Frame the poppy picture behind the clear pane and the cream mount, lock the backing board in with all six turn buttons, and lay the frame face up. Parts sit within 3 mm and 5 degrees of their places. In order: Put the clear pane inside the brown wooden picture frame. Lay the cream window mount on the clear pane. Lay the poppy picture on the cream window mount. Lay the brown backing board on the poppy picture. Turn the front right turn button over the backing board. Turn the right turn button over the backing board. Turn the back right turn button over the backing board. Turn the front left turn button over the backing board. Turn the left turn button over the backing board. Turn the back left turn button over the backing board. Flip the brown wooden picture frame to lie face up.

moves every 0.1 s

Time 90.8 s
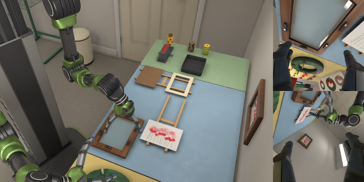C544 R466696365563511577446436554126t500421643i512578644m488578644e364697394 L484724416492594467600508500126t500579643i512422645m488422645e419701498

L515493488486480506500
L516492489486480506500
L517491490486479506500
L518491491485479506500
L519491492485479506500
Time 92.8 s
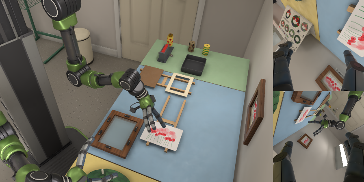C544 R466696365563511577446436554126t500421643i512578644m488578644e364697394 L522708409540546421541569560126t500579643i512422645m488422645e426701490

L528491513485479506500
L528491514485479505500
L528491515485479505500
L527491516486479505500
L527492517486479505500
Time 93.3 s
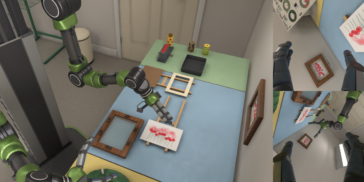C544 R466696365563511577446436554126t500421643i512578644m488578644e364697394 L534704415559534427518583553126t500579643i512422645m488422645e429701489

L526493519486479505500
L525494520485479505500
L525494521485479505500
L524495523485479505500
L524495523485479505500
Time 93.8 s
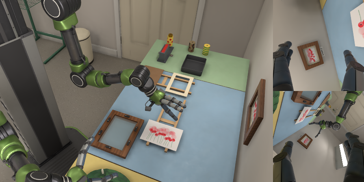C544 R466696365563511577446436554126t500421643i512578644m488578644e364697394 L545702423576526441497593538126t500579643i512422645m488422645e431701488

L523496525485479505500
L522497526486479505500
L521497527486479504500
L521498528486479504500
L520499528485479504500
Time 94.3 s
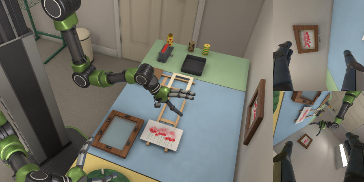C544 R466696365563511577446436554126t500421643i512578644m488578644e364697394 L555701433589522460483597516126t500579643i512422645m488422645e434700487

L519500529485479505500
L517500530485479505500
L516500530485479505500
L515501530485479505500
L514502530485479504500
